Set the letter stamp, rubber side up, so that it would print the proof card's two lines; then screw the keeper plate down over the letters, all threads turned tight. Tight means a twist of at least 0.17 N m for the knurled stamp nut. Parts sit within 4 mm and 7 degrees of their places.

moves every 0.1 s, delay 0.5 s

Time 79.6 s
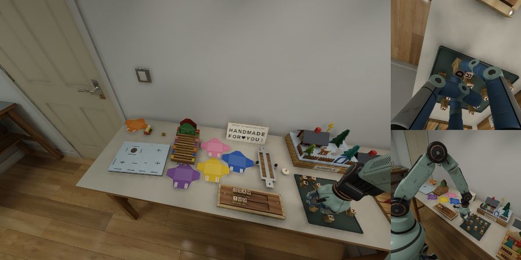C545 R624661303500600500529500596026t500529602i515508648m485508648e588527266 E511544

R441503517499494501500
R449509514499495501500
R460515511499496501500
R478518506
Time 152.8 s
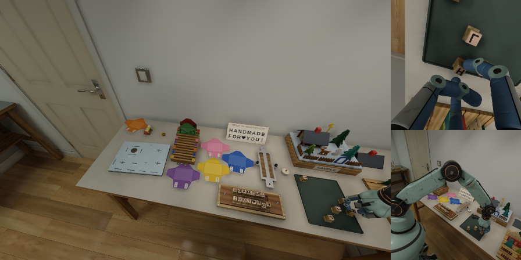C545 R672673299500600500538500593033t500529602i519511647m480512646e617550268 E511544

Ri497498500m503499501
hold
hold
Ri497498500m503498500
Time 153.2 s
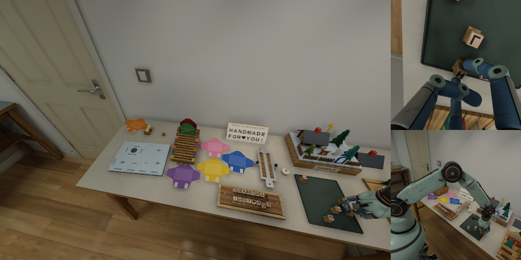C545 R672674299500600500538500593033t500529602i519511647m480512646e617551268 E511544

Ri497498500m503498500
Rm503498500
Ri496498499m504497499
Ri496499499m504497499
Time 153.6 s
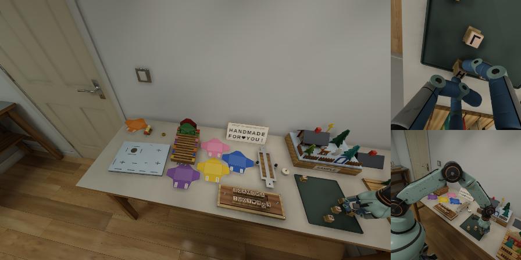C545 R672674299500600500538500593029t500529602i517510647m482511647e617551268 E511544

Ri495499499m505497498
Ri494500498m506498497
Rm507499497
Ri493501497m508500497
R500499500
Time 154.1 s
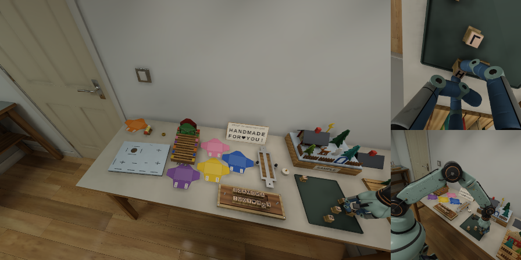C545 R672674299500600500538500593026t500529602i515508647m484509648e617551268 E511544

R500488499
R498476500500502500500
R488469502500507500500
R475468505500513501500
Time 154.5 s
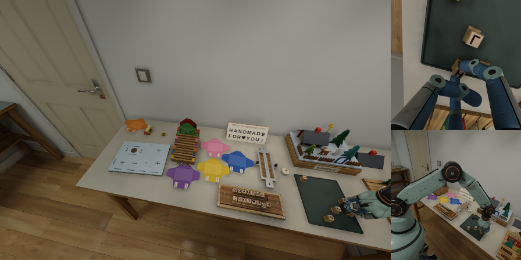C545 R672674299500600500538500593025t500529602i515508647m485507647e617551268 E511544

R460475508500519501500
R448486510499523501500
R442493511499524501500
R442497511499523502500
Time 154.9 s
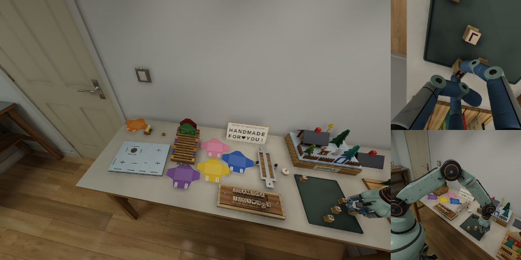C545 R671667299500600500540500592026t500529602i515509647m485508647e613545266 E511544

R443499512499523502500
R443500512499523502500
R442500511499523501500
R441500511499523501500
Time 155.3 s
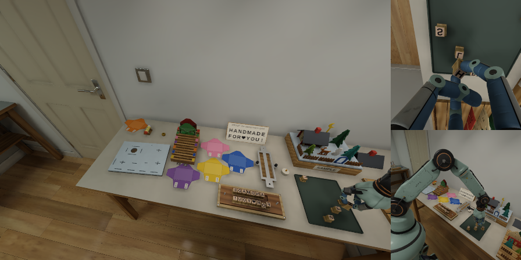C545 R652658303500600499565501576026t500529602i515509647m485508647e600533266 E511544

R442501511499524501500
R442501512499524502500
R443502512499524502500
R445504511499524501500
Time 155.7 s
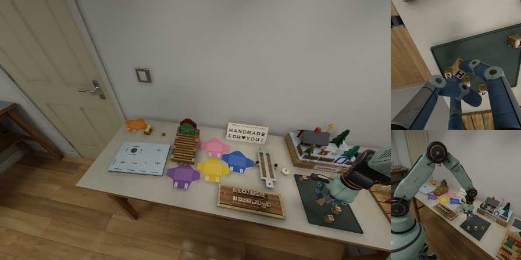C545 R627657308498600498587503550026t500529602i515509647m485508647e587528268 E511544

R455509509499521501500
R467514507500518501500
R483517504500511501500
R495516501
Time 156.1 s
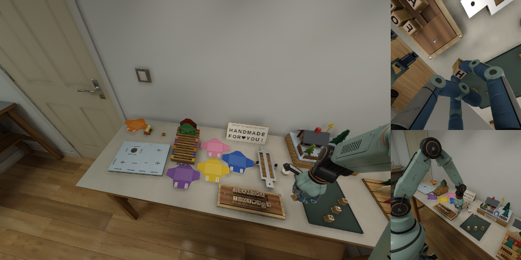C545 R602658313497600497599504517026t500529602i515509647m485508647e576525270 E511544

R500511500
hold
hold
hold
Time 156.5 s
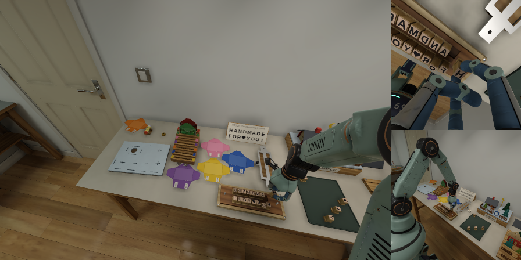C545 R584662316496600497599504487026t500529602i515509647m485508647e571527274 E511544

R497503500501499499500
R494506501501498499500
R495506501
R499505500500499500500
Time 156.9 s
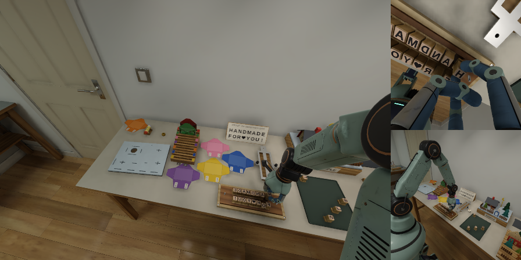C545 R584666316495600497599504486026t500529602i515509647m485508647e572528276 E511544

R500504499
R500504499
R500504500
R500504500
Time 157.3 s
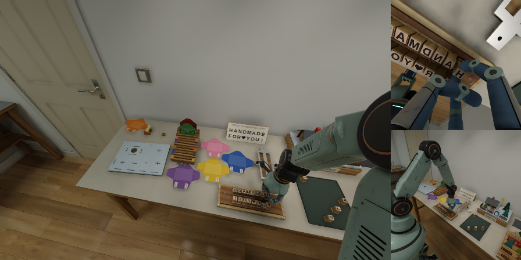C545 R582668316496600498599504488026t500529602i515509647m485508647e571529277 E511544

R500504500
hold
hold
Ri502501500m497502500
